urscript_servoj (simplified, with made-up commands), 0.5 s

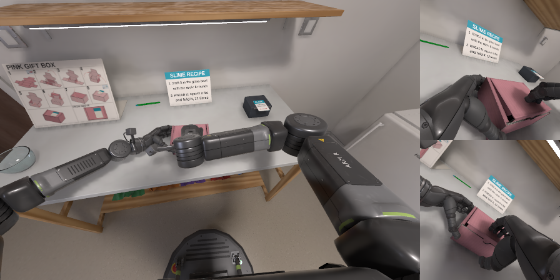R joints 81 12 -92 111 25 -97 95, 470 52 889, 26 1 -97, 97 2 26, 66, tips 15 9 124, 20 90 126, 4 90 125, -12 85 122, -27 87 109. L joints 57 54 -77 95 118 -9 19, 538 125 842, 2 -89 -46, -100 -2 -1, 96, tips 15 18 120, 21 -112 119, 5 -109 125, -12 -109 121, -28 -105 102. Torso joints 250. Base. Head -4 45. Camera 111 -4 1335, 64 -5 -77, -7 -100 1
right: servoj([1.4217, 0.2064, -1.6038, 1.9427, 0.4293, -1.6855, 1.6561])
right: rq_move(80)
right: set_thumb([0.015, 0.009, 0.124])
right: set_index([0.020, 0.090, 0.126])
right: set_middle([0.004, 0.090, 0.125])
right: set_ring([-0.012, 0.085, 0.122])
right: set_little([-0.027, 0.087, 0.109])
left: servoj([0.9950, 0.9512, -1.3371, 1.6587, 2.0514, -0.1602, 0.3401])
left: rq_move(0)
left: set_thumb([0.015, 0.018, 0.120])
left: set_index([0.021, -0.112, 0.119])
left: set_middle([0.005, -0.109, 0.125])
left: set_ring([-0.012, -0.109, 0.121])
left: set_little([-0.028, -0.105, 0.102])
set_torso([0.250])
set_base([0.000, 0.000, 0.0000])
set_head([-0.0684, 0.7936])

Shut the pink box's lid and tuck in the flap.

right: servoj([1.3963, 0.2045, -1.6049, 1.9209, 0.4472, -1.6695, 1.6454])
right: rq_move(85)
right: set_index([0.021, 0.090, 0.125])
right: set_middle([0.005, 0.088, 0.125])
right: set_ring([-0.012, 0.084, 0.122])
left: servoj([1.0031, 0.9507, -1.3448, 1.6555, 2.0516, -0.1649, 0.3496])
left: set_thumb([0.014, 0.011, 0.122])
left: set_index([0.021, -0.106, 0.121])
left: set_middle([0.004, -0.100, 0.126])
left: set_ring([-0.012, -0.102, 0.123])
set_base([0.000, 0.000, 0.0001])
set_head([-0.0668, 0.7944])
